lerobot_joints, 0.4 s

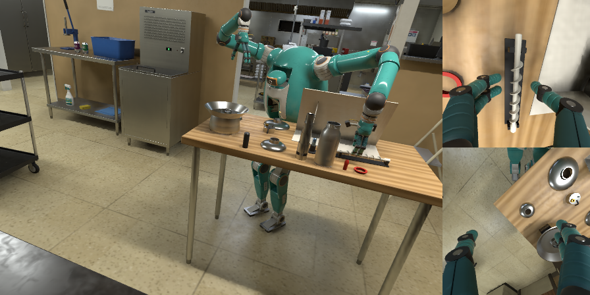R joints 99 51 -45 108 112 -115 -3, 357 -106 1177, 0 1 -100, 0 100 1, 126, tips 0 -75 146, 12 74 147, -12 74 147. L joints 58 116 -93 89 -55 67 -164, 194 629 900, -17 -18 -97, -71 -66 25, 48, tips 0 33 146, 12 -32 147, -12 -32 147. Torso joints 484. Base. Camera 1361 1251 1336, -52 -75 -40, -84 53 10
{"right_j1.pos": 99.4, "right_j2.pos": 50.5, "right_j3.pos": -44.8, "right_j4.pos": 108.1, "right_j5.pos": 111.7, "right_j6.pos": -115.4, "right_j7.pos": -3.4, "right_grip.pos": 100, "right_thumb_x.pos": 0.0, "right_thumb_y.pos": -74.9, "right_thumb_z.pos": 145.6, "right_index_x.pos": 11.5, "right_index_y.pos": 73.6, "right_index_z.pos": 146.7, "right_middle_x.pos": -11.5, "right_middle_y.pos": 73.6, "right_middle_z.pos": 146.7, "left_j1.pos": 57.6, "left_j2.pos": 116.0, "left_j3.pos": -92.6, "left_j4.pos": 89.1, "left_j5.pos": -54.9, "left_j6.pos": 67.1, "left_j7.pos": -164.1, "left_grip.pos": 38, "left_thumb_x.pos": 0.0, "left_thumb_y.pos": 32.9, "left_thumb_z.pos": 145.7, "left_index_x.pos": 11.5, "left_index_y.pos": -32.4, "left_index_z.pos": 146.5, "left_middle_x.pos": -11.5, "left_middle_y.pos": -32.4, "left_middle_z.pos": 146.5, "t1.pos": 484.0, "forward.pos": 0.0, "left.pos": 0.0, "turn_left.pos": 0.0}

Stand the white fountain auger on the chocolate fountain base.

{"right_j1.pos": 99.4, "right_j2.pos": 50.5, "right_j3.pos": -44.7, "right_j4.pos": 108.1, "right_j5.pos": 111.7, "right_j6.pos": -115.4, "right_j7.pos": -3.4, "right_grip.pos": 100, "right_thumb_x.pos": 0.0, "right_thumb_y.pos": -74.9, "right_thumb_z.pos": 145.6, "right_index_x.pos": 11.5, "right_index_y.pos": 73.6, "right_index_z.pos": 146.8, "right_middle_x.pos": -11.5, "right_middle_y.pos": 73.6, "right_middle_z.pos": 146.8, "left_j1.pos": 55.3, "left_j2.pos": 114.7, "left_j3.pos": -95.1, "left_j4.pos": 88.6, "left_j5.pos": -53.3, "left_j6.pos": 62.8, "left_j7.pos": -166.6, "left_grip.pos": 27, "left_thumb_x.pos": 0.0, "left_thumb_y.pos": 25.3, "left_thumb_z.pos": 145.7, "left_index_x.pos": 11.5, "left_index_y.pos": -24.8, "left_index_z.pos": 146.6, "left_middle_x.pos": -11.5, "left_middle_y.pos": -24.8, "left_middle_z.pos": 146.6, "t1.pos": 484.0, "forward.pos": 0.0, "left.pos": -0.1, "turn_left.pos": 0.0}
